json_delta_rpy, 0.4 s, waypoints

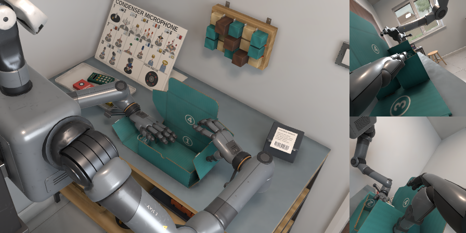R 505 -225 165, 11 81 -58, 9 57 81, 96, tips 17 -13 121, 29 106 124, 6 107 125, -18 107 121. L 475 -13 8, -15 -52 -84, -18 85 -50, 27, tips 56 -104 74, 33 -142 97, 6 -153 101, -22 -144 97. Camera -245 -700 1059, 58 47 -67, 67 -73 7

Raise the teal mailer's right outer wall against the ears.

{"right": {"position": {"x": 0.5, "y": 19.6, "z": -1.5}, "rotation": {"roll": 1.5, "pitch": -0.3, "yaw": 0.0}, "thumb": {"thumb_x": 0.3, "thumb_y": 1.9, "thumb_z": 0.5}, "index": {"index_x": 0.2, "index_y": 0.0, "index_z": 0.1}, "middle": {"middle_x": 0.0, "middle_y": -0.5, "middle_z": -0.1}, "ring": {"ring_x": -0.1, "ring_y": -0.5, "ring_z": -0.1}}, "left": {"position": {"x": -1.2, "y": 2.5, "z": -16.3}, "rotation": {"roll": 0.4, "pitch": 1.9, "yaw": 0.1}, "thumb": {"thumb_x": 1.0, "thumb_y": 0.0, "thumb_z": 0.0}, "index": {"index_x": 0.1, "index_y": 0.5, "index_z": 0.2}, "middle": {"middle_x": 0.0, "middle_y": 0.6, "middle_z": 0.1}, "ring": {"ring_x": -0.1, "ring_y": 1.3, "ring_z": 1.6}}}
